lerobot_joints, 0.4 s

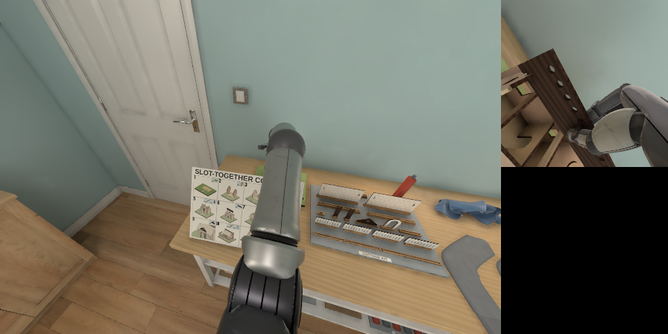R joints -3 114 104 54 -53 -30 38, 94 -797 170, -26 -4 -96, 0 -100 4, 0, tips 13 33 104, 14 44 105, 6 44 105, -9 36 47. Torso joints 795. Base. Head -75 40. Camera 73 -84 677, 20 -74 -64, -96 -27 0
{"j1.pos": -3.1, "j2.pos": 114.3, "j3.pos": 103.9, "j4.pos": 54.1, "j5.pos": -53.0, "j6.pos": -29.6, "j7.pos": 37.8, "grip.pos": 0, "thumb_x.pos": 12.6, "thumb_y.pos": 33.4, "thumb_z.pos": 104.4, "index_x.pos": 14.3, "index_y.pos": 44.1, "index_z.pos": 104.8, "middle_x.pos": 5.7, "middle_y.pos": 43.8, "middle_z.pos": 105.1, "ring_x.pos": -8.5, "ring_y.pos": 36.4, "ring_z.pos": 46.7, "t1.pos": 794.5, "forward.pos": 0.0, "left.pos": 0.0, "turn_left.pos": 0.0, "pan.pos": -74.5, "tilt.pos": 40.0}

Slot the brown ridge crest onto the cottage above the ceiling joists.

{"j1.pos": -3.3, "j2.pos": 112.9, "j3.pos": 104.1, "j4.pos": 52.9, "j5.pos": -53.2, "j6.pos": -29.6, "j7.pos": 37.7, "grip.pos": 0, "thumb_x.pos": 14.6, "thumb_y.pos": 61.4, "thumb_z.pos": 89.4, "index_x.pos": 16.2, "index_y.pos": 28.7, "index_z.pos": 97.9, "middle_x.pos": 3.9, "middle_y.pos": 31.1, "middle_z.pos": 98.1, "ring_x.pos": -8.5, "ring_y.pos": 36.5, "ring_z.pos": 46.7, "t1.pos": 794.4, "forward.pos": 0.0, "left.pos": 0.0, "turn_left.pos": 0.0, "pan.pos": -74.4, "tilt.pos": 40.0}
